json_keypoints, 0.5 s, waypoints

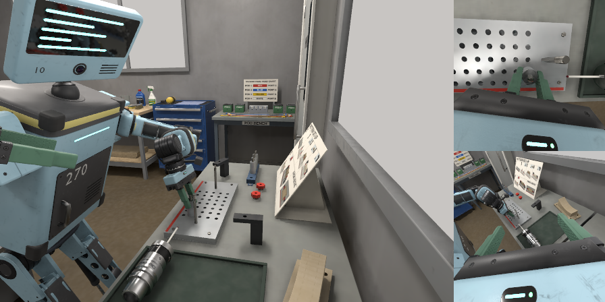R 333 -352 390, 56 71 -43, 79 -62 1, 110. L 424 50 71, 32 -10 -94, -31 -95 -1, 27. Base. Camera 641 -687 508, -11 94 -32, 99 11 -2
{"right": {"points": [265.6, -437.2, 441.8, 281.4, -312.2, 389.5, 383.8, -392.2, 390.5]}, "left": {"points": [384.9, 61.8, 184.4, 416.4, 27.8, 71.3, 431.0, 72.3, 71.7]}, "base": [0.0, 0.0, 0.000]}

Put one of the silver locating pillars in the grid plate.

{"right": {"points": [265.1, -437.5, 441.9, 281.1, -312.4, 389.7, 383.4, -392.6, 390.7]}, "left": {"points": [384.2, 62.4, 172.8, 419.9, 41.2, 59.8, 426.1, 60.2, 59.9]}}
